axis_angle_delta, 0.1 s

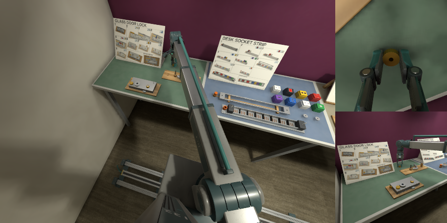R 893 396 901, 0 0 -100, 57 82 0, 23. Camera 19 189 1642, 48 14 -86, 29 -96 0

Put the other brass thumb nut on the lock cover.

position: 0.0 0.0 0.5; gripper: 0.0
